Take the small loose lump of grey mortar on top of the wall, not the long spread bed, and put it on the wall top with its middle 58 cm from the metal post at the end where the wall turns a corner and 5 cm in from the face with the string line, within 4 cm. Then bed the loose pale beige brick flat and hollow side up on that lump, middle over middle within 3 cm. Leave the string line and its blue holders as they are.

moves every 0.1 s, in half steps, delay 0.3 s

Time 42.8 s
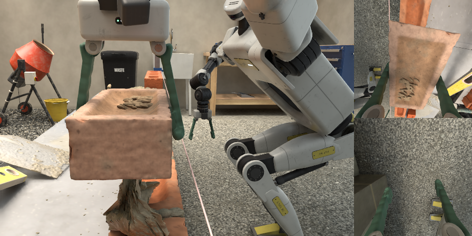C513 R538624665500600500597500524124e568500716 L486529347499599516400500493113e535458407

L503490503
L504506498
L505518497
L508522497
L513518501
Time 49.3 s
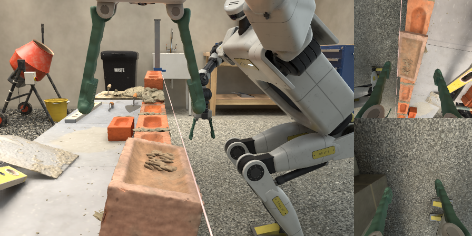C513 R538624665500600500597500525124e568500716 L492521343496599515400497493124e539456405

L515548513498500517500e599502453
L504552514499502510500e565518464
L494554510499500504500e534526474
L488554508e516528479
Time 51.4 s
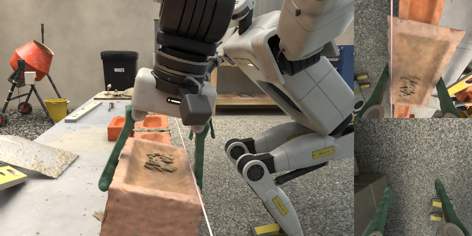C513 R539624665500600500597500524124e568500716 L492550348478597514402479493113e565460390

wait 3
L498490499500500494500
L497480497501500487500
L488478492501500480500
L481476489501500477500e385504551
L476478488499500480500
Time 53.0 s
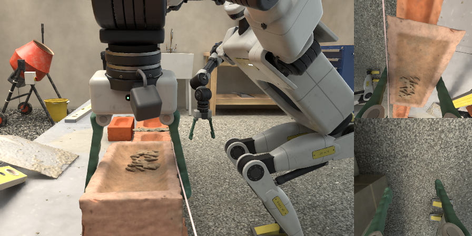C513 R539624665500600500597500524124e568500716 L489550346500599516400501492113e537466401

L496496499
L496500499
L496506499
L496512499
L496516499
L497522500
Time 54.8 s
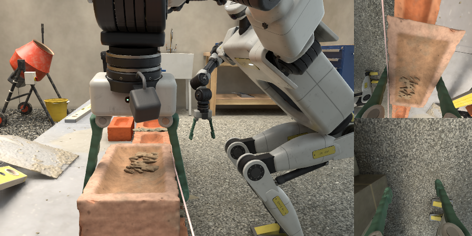C513 R539624665500600499597500524124e568500716 L488551346498599515400499492113e537466401

L500490500
L500492500
hold
hold
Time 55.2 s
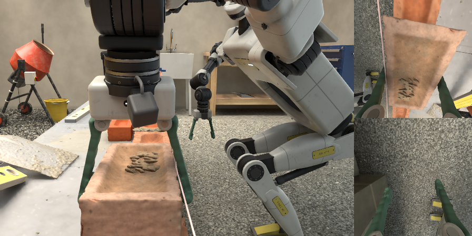C513 R539624665500600500597500524124e568500716 L488551346499599515400500493124e537466401

hold
hold
hold
L500496500500500506500
L503488500501500511500
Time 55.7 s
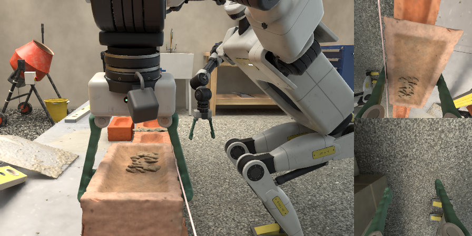C513 R539624665500600500597500524124e568500716 L488551346499599515400500493124e537466401

L503482497498500517500
R500500500 L503480497499500520500
L504478498499500520500
L508476499499500520500
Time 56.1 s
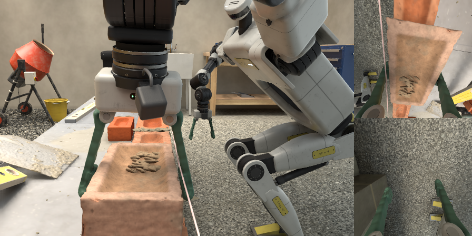C513 R538624665500600500597500524124e568500716 L488549345491598515401492493124e545462398

L514474499499500520500
L518474500498500517500
L521468500501500511500
L521458500500500506500
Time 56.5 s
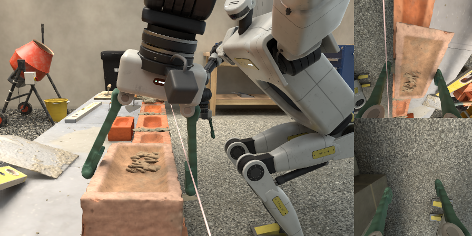C513 R538624665500600500597500524124e568500716 L490543345476596514403476493124e562457392

L516446500501500498500
L511436499501500493500
L507434501501500487500
L504434501502500486500
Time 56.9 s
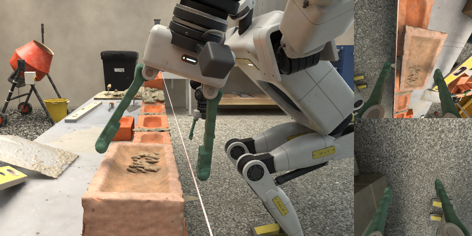C513 R539624665500600500597500524124e568500716 L494534345471595514404471493124e570454392

L500442500501500487500
L499456502501500490500
L499476502
hold
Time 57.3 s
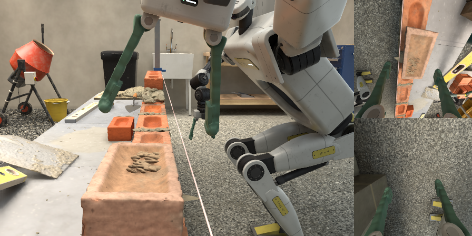C513 R538624665500600500597500525124e568500716 L496520345479597514402480493124e558447401

hold
hold
L500500500
hold
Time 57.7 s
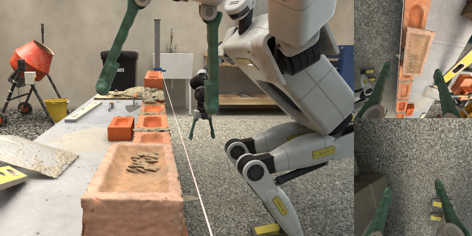C513 R539624665500600500597500524124e568500716 L495517345481597514402482492124e554446403

hold
hold
hold
hold
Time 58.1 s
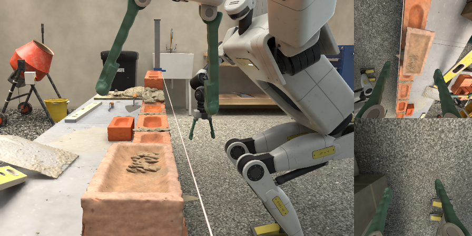C513 R538624665500600500597500524124e568500716 L495517345481597514402482492124e554446403

hold
hold
hold
hold
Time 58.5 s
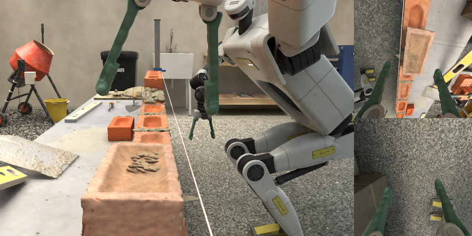C513 R538624665500600500597500525124e568500716 L495517345481597514402482492124e554446403

done
